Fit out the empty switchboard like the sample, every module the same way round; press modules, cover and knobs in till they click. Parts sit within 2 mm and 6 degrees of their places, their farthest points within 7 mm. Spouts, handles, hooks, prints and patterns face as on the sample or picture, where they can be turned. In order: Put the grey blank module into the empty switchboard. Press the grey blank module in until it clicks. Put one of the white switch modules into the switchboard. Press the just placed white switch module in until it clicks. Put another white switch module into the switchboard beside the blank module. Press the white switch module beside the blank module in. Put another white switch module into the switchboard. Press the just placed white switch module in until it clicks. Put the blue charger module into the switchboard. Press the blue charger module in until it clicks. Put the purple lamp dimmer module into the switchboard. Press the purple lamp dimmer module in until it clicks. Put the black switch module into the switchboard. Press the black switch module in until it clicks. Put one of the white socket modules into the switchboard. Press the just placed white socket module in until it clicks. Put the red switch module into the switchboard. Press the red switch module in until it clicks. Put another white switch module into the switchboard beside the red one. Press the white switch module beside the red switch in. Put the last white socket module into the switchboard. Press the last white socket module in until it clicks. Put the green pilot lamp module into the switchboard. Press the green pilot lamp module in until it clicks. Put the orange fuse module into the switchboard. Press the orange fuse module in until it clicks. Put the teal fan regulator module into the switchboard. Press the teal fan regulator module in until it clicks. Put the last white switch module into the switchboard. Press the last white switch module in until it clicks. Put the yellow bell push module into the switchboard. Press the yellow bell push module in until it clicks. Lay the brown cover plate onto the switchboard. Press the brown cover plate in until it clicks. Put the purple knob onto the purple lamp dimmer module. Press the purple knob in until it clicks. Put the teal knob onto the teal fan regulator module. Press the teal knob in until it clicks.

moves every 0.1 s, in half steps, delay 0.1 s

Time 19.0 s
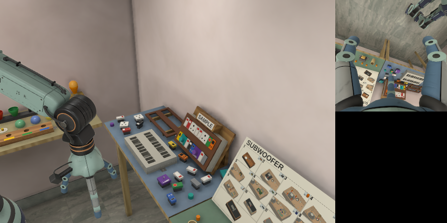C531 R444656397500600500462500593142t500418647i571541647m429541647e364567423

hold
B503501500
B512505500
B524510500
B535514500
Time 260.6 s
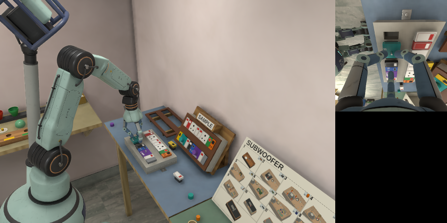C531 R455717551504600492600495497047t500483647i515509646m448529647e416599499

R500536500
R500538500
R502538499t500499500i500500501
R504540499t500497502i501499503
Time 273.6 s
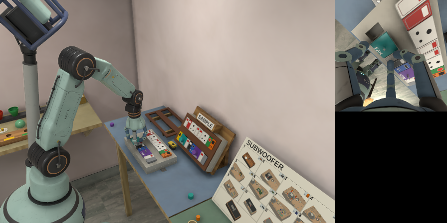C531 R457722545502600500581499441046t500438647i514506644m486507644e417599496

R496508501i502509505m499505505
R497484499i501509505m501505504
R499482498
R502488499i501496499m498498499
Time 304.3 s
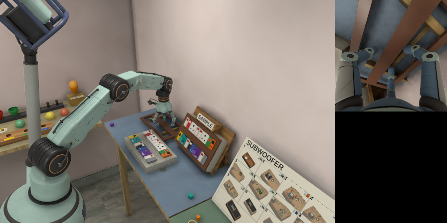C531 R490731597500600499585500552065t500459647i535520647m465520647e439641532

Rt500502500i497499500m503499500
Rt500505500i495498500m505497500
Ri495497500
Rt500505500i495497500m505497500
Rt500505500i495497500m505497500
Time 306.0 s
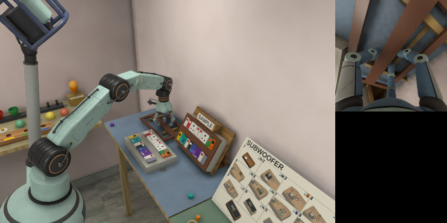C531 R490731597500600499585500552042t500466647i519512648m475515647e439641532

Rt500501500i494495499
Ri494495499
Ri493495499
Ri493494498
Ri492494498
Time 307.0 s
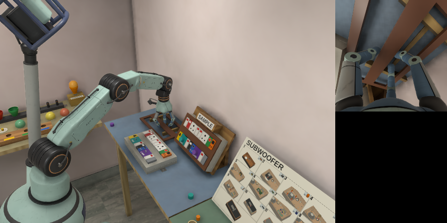C531 R490731597500600500585500552038t500464647i511510650m475515647e439641532

Rt500516495i480485486m518489492
Rt500519493i477483483m519489490
Rt500518494m513492494
Rt500519493i483482486m508493496
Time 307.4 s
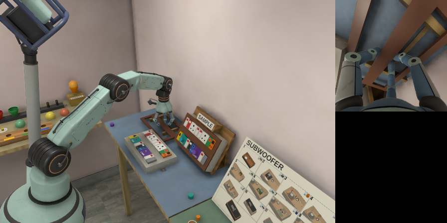C531 R490731597500600499585500552025t500466646i505510646m487509642e439641532

Ri486482488m505493497
Rt500519494i487482488
hold
R500498500
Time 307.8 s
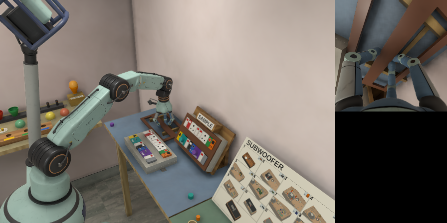C531 R490731597500600499585500553024t500466646i503510646m488509642e439641532

R503498501i487481488m505492497
R505496502
R505494502i488480488m504491497
R503492501
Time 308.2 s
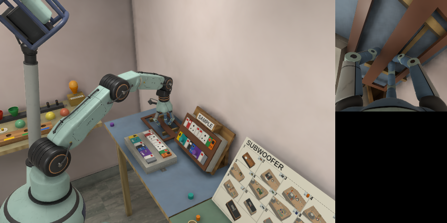C531 R491731598500600499585500552024t500466647i503509646m487509643e439642532

R500492500
R500490500i489480488m505492496
R498492501
Rt500520493i490479488
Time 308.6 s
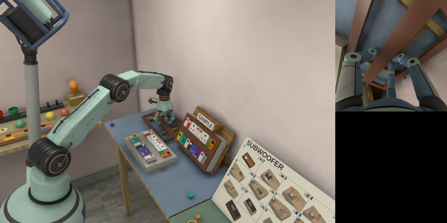C531 R491729598500600499585500552024t500465647i502508646m487508643e439642532

R500498500
hold
hold
R503496501i491479489m504492497
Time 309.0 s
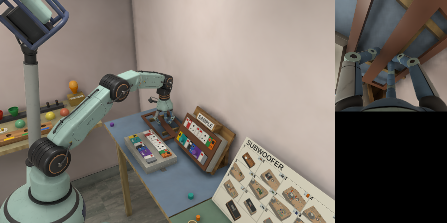C531 R491729598500600499585500552023t500465647i503508646m487507643e439642532

R505494502
R505492502
R503488501
R501482502i493479490m503493497
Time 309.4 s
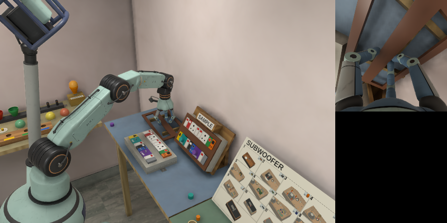C531 R492728598500600499585500552024t500464647i502508645m486507643e439642532

R500480500
R500482500
R497482499
R497482499
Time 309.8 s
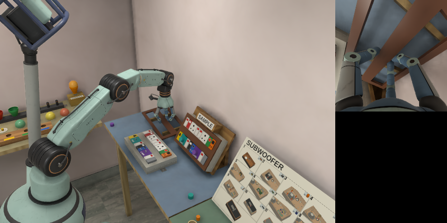C531 R492724598500600500585500552024t500464647i502508645m486506643e439641532

R497484499
hold
hold
hold
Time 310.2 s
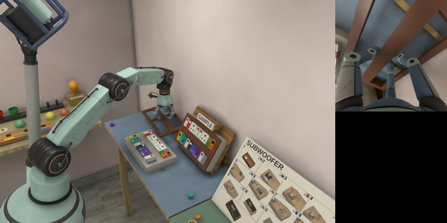C531 R491721598500600499585500552024t500464647i502507645m486506643e439640532

R494488496496496501500
R487478490491494506500i494479490m503493497
R478474483490492506500
R473478476490492506500
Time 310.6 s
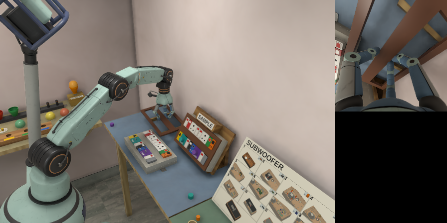C531 R490719597498600497584503554024t500464647i502507645m486506643e438640532

R464484465
R459494456
R457498451
R459498452t500522492i495480491m502493497
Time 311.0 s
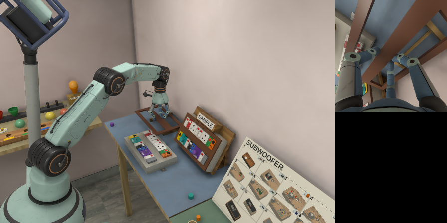C531 R483716590496600492582508557024t500464647i502507645m486506643e435630527

R462498448
R467498444
R474498441
R483500440
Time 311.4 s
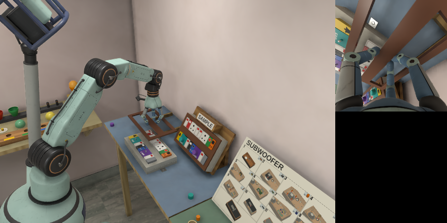C531 R475716579496600492582507557024t500464647i502507645m486506643e430618519

R491500439
R496498437
R498498436
R503498436
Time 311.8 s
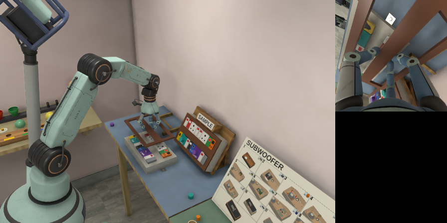C531 R472716566496600492582508557024t500464647i502507645m486506643e427611510

R503498438
R503500438
R504504445
R504508455
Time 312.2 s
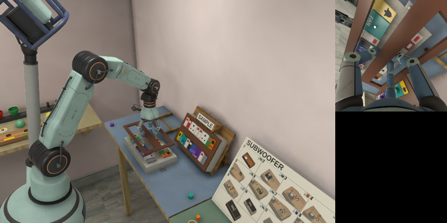C531 R473716552496600492582508557024t500464647i502507645m486506643e425606503

R506514472i496480492m501493498
R505516485
R503510492
hold
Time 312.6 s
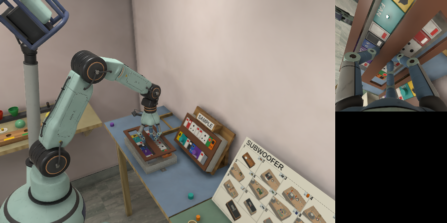C531 R474718545496600492582508557024t500464647i502507645m485506643e425605500

hold
hold
R501504502500498500500
R501508504
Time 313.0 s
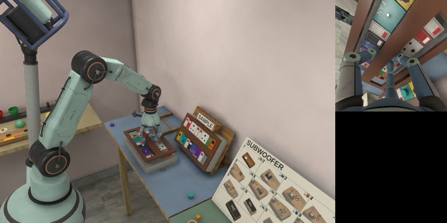C531 R474719545496600492582508557024t500464647i502507645m485506643e426605500

R501510504498498501500
R500508500
R500506500
R500504500
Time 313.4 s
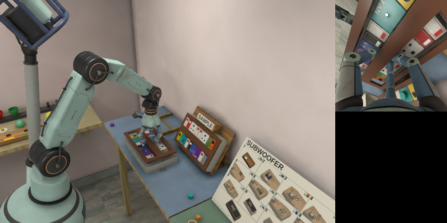C531 R474721545496600491581509558024t500464647i502507645m485506643e427606502

hold
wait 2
R499500498t500519494i498483494m500495499
R497500497502502499500t500517495i499485495m499497500
Rt500515495i500486496m498498500
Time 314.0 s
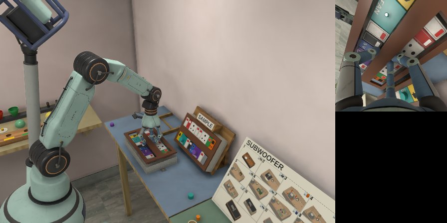C531 R474721545496600491581509558024t500464647i502507645m485506643e427606502

Rt500514496i500487497m497499501
Rt500513496m497499501
Rt500513497i500488497
Rt500512497i500488497m498499500
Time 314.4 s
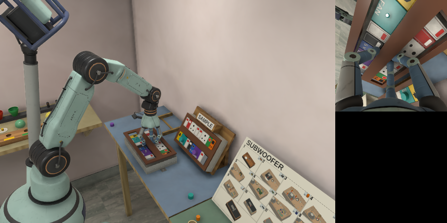C531 R474721545496600492582508557026t500464647i503508646m484507644e427606501

hold
Ri501489497m498499500
hold
Rt500511497m498499500
